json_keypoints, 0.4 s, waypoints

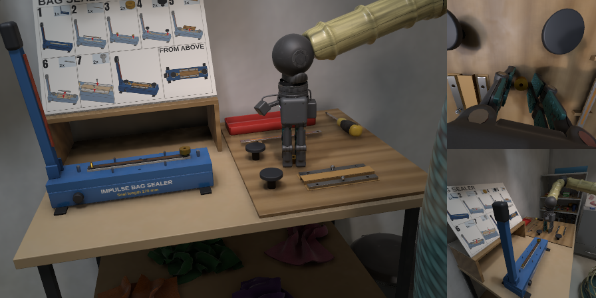R 595 -305 27, 0 -1 -100, 62 -79 1, 35. Base. Camera 80 422 435, 66 -64 -40, -72 -69 -7
{"arm": {"points": [594.3, -304.0, 147.4, 577.8, -283.2, 27.1, 611.8, -326.5, 27.6]}, "base": [0.0, 0.0, 0.000]}

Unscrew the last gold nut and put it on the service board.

{"arm": {"points": [596.5, -300.4, 162.7, 580.8, -279.0, 42.5, 613.3, -323.4, 43.0]}, "base": [0.1, 0.1, 0.000]}
